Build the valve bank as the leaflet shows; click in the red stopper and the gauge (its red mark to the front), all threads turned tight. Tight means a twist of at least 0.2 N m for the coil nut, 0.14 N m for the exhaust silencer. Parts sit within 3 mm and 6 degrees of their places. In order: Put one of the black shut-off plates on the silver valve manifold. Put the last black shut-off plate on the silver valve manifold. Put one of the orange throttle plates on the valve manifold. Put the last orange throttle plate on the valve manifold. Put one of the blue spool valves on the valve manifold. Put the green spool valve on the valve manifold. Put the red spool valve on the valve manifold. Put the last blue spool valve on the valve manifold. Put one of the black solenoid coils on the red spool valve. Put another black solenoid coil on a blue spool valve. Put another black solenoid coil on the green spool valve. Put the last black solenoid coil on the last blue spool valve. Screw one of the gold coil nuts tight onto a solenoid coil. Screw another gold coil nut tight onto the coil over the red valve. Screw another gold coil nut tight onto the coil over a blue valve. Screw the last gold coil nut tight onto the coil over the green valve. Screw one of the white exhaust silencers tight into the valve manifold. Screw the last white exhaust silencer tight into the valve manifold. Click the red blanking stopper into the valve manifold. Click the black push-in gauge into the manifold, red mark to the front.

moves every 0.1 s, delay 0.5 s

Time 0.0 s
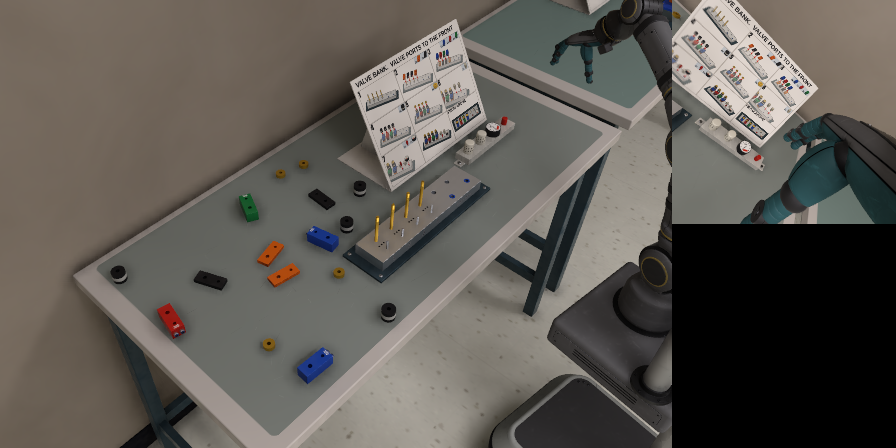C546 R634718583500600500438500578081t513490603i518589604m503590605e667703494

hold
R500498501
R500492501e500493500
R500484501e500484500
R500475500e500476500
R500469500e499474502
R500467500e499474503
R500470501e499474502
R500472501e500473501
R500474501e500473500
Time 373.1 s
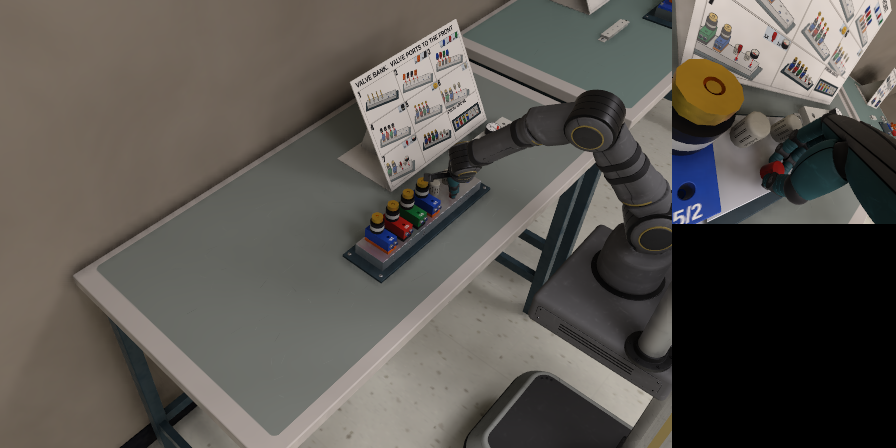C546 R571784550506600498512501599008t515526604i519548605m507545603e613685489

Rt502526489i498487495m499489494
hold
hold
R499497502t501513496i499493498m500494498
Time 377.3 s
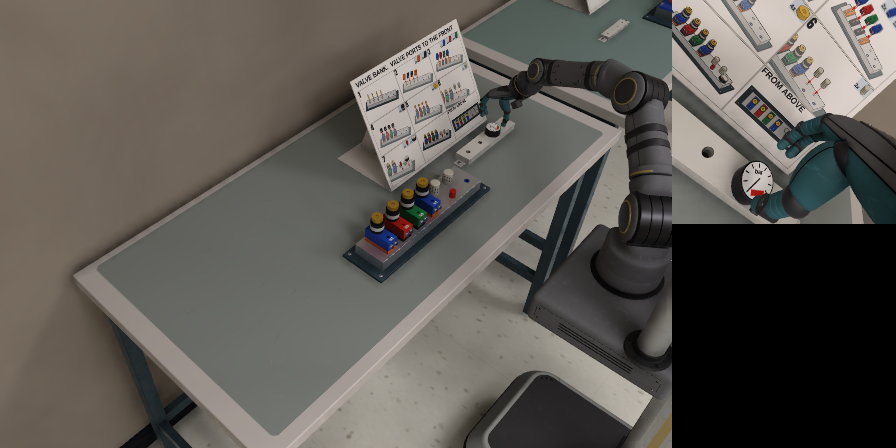C546 R605780621500600500433500574054t513506604i520572605m505572605e654705537

R502515496500501501500
R503522496
R502522497
R500515499
hold
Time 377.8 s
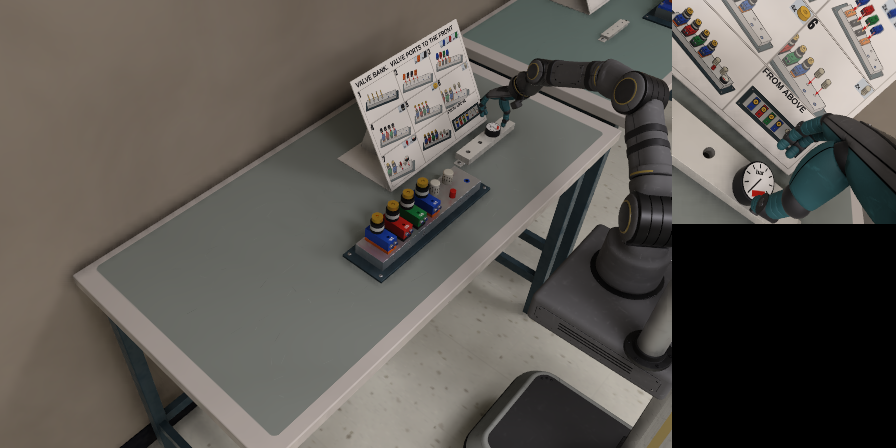C546 R605781620500600500433500574054t513506604i520572605m505572605e654704537

hold
R500500500
hold
hold
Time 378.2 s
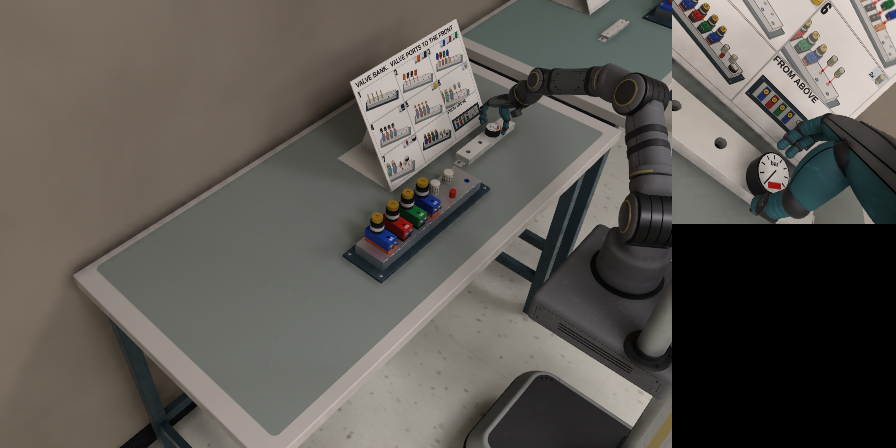C546 R606788619499600500433500574054t513506604i520572605m505572605e655707538

hold
R500500500500501500500t500504500i500497500m500497500
Rt500510500i500491500m500492500
Rt500513500i500488500m500488500
R500499500500501499500t500503500i500499500m500499500
Rt500509499i500497500m500497500
Rt501517497i499493499m500494499
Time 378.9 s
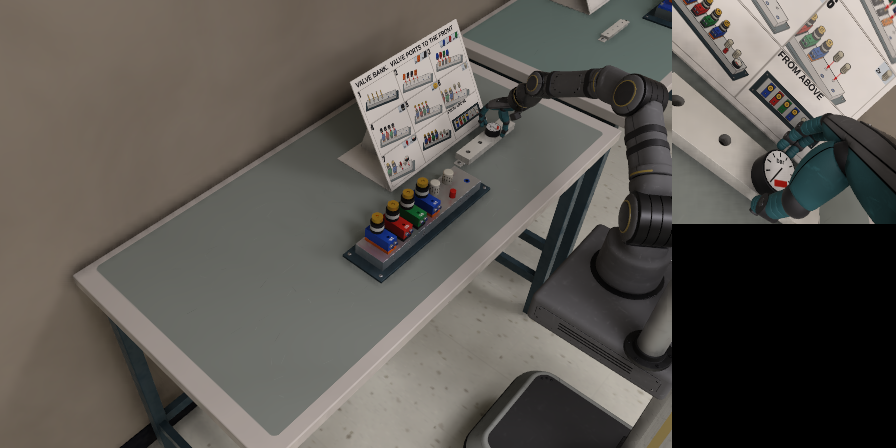C546 R606788619499600500433500575053t513507604i520572605m505572605e655707538

Rt501522495i499490498m500490497
R500498500t501520495
R499490500t502522494i499488498m500489497
R499480498
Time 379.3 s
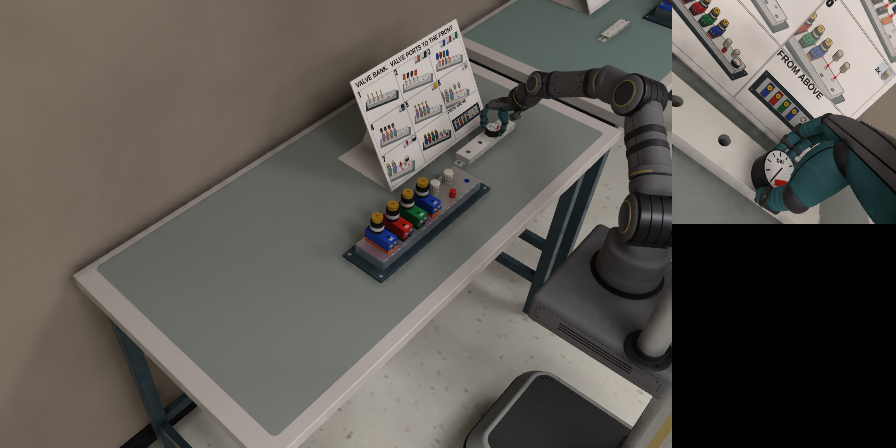C546 R606788619500600500434500575039t513514604i520565605m505566605e654706538

R495471488500502501500
R490466475500506500500
R481469455500512500500
R474474439500517499500
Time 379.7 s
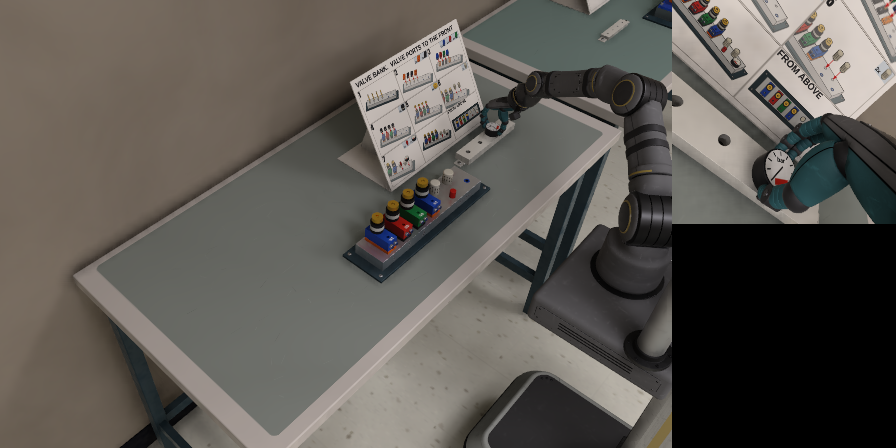C546 R606788619500600500434500576035t513517604i520564605m505564605e654706537

R469482428500521500500
R467487425500522500500e450458434
R464491424500521500500e454470434
R463495425500518500500e462479438
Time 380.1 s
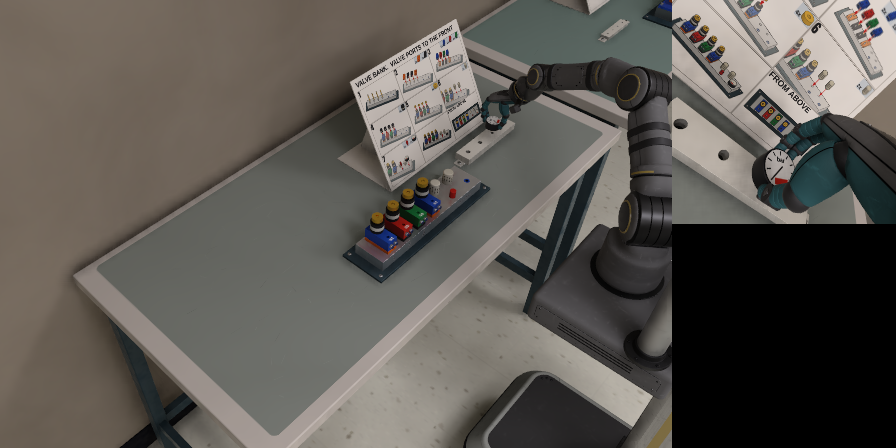C546 R603778613500600500439500579034t513517604i520564605m505564605e652696531

R465501430500514500500
R469509439500510500500
R478516456
R487519474
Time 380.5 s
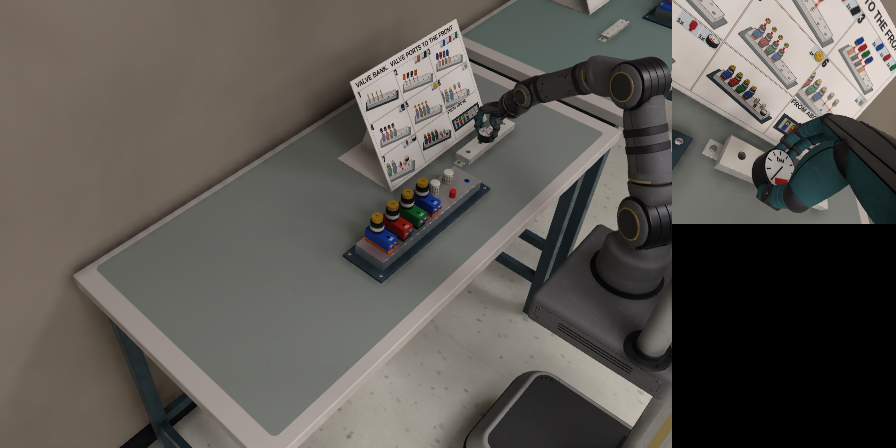C546 R592773589500600500459500591034t513517604i520564605m505564605e637680510

R495516488
hold
hold
hold
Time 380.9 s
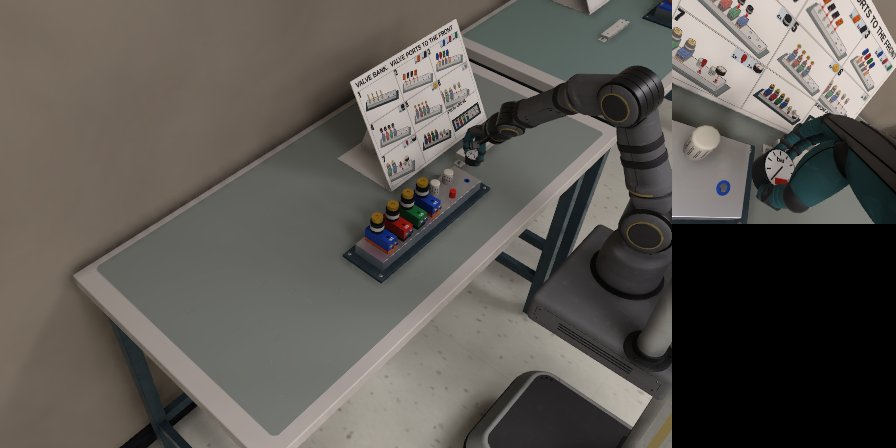C546 R582775567500600500471500596034t513517604i520564605m505564605e627677495

hold
hold
hold
R500500501
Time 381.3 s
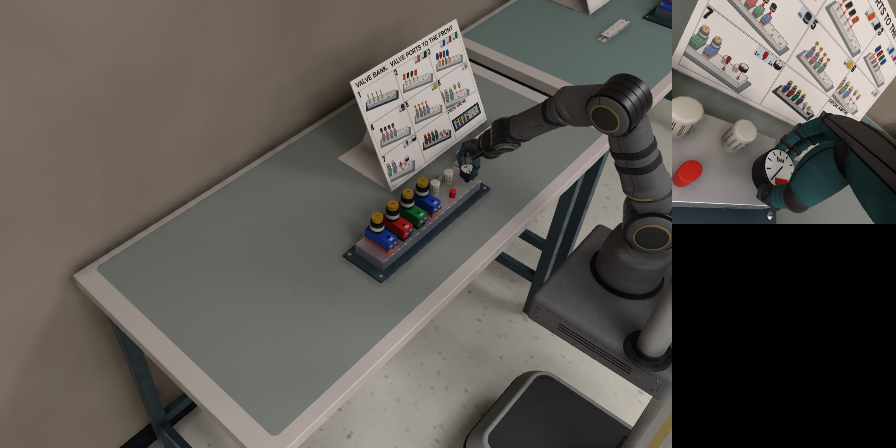C546 R581779564500600500472500596034t513517604i520564605m505564605e623679493

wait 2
R501500501500500501500
R501501500501499501500
R501503500501499502500
R500505500
R500507500
R500507501
R500507500
R500505501
